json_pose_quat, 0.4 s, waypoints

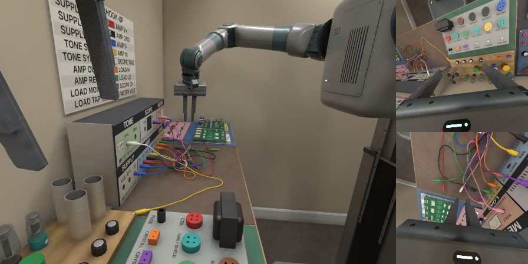R 568 -313 161, 5 -31 -95, 99 15 0, 20. L 616 384 314, 3 -33 -94, 9 94 -33, 128. Base. Camera 463 610 367, 6 -96 -28, -100 -8 3
{"right": {"position": [0.568, -0.313, 0.161], "rotation": [0.121, 0.644, 0.749, -0.101], "gripper": 0.020}, "left": {"position": [0.616, 0.384, 0.314], "rotation": [0.020, 0.040, 0.985, -0.166], "gripper": 0.128}, "base": [0.000, 0.000, 0.000]}

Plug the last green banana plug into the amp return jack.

{"right": {"position": [0.525, -0.323, 0.128], "rotation": [0.083, 0.838, 0.523, -0.133]}}
